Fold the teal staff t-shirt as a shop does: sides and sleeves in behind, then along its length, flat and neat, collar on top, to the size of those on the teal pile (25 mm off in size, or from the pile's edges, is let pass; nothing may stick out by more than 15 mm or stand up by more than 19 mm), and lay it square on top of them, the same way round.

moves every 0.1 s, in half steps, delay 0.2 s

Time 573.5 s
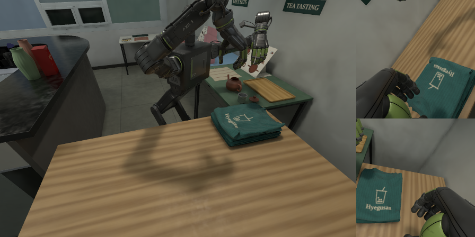C539 R547555408487597518596517480040t515519625i521575626m504574625r488575622l473577610e469549405 L603580480500600500522500598040t515481624i521426625m504425626r487425622l473423609e635573561

L499500504
R501498504
hold
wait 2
R500512500500498500500t500490500i500510500m500510500r500510500l500510500 L491506497504504497500t500510500i500490501m500491500r500490500l500490500
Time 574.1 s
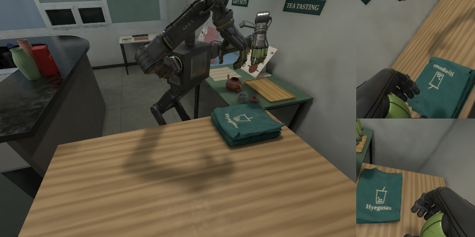C539 R547555409487597518596517480040t515519625i521575626m504574625r488575622l473577610e469549405 L603580480500600500522501598040t515481624i521426625m504425626r487425622l473423609e635573561

R504528499498496500500t500485500i500515500m500515500r500514500l500515499 L485518495506510497500
R506538497498494500500r500513500 L480524491506514499500
R507542495496492501500e491516494 L478528490506516499500
R508546497496492499500e489516494 L474532490508518497500
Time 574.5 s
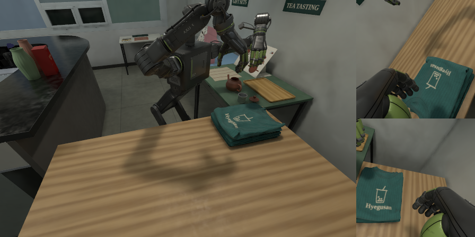C539 R548560408486598517597517483066t515506625i521588626m504587625r487588622l472591609e469552404 L601583479501600503528497596058t515490624i521416626m504417626r487416622l473414609e635574559

R508550499496492499500 L472532491508518497500
R508554499496492499500 L472536489508520497500
R510558498496490499500 L471538487508520497500
R512560498496490499500 L469540485509522496500
